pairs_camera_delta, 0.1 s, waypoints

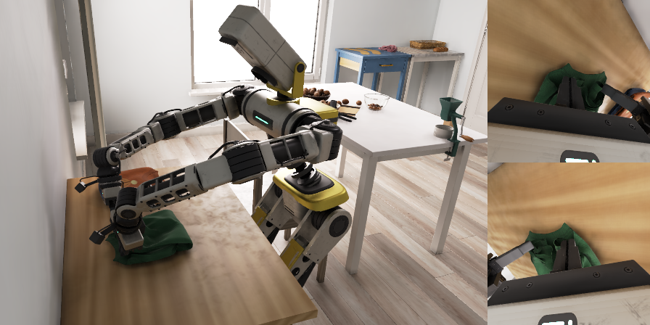R -374 192 1215, 13 99 2, -37 3 93, 2. L -325 237 1119, -27 68 68, -50 -71 50, 2. Base. Camera 710, 3 -91 -41

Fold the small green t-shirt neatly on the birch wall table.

R: position x=+5 y=-16 z=-1 rotation rx=-0.1 ry=+0.0 rz=+0.1 grip=+1 | L: position x=+10 y=-13 z=-6 rotation rx=-0.1 ry=-0.2 rz=-0.2 grip=+1 | base forward=+0 left=+0 turn_left=+0.0
